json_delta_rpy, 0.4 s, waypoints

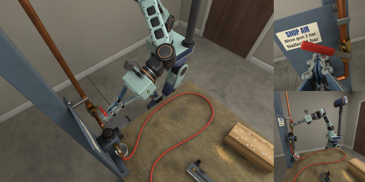R 664 404 385, 93 1 -36, 1 -100 0, 0. Camera 705 689 851, -30 -52 -80, -80 60 -9

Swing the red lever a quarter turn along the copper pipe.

{"arm": {"position": {"x": 2.2, "y": -33.4, "z": 45.2}, "rotation": {"roll": -0.5, "pitch": -0.9, "yaw": 0.2}}}
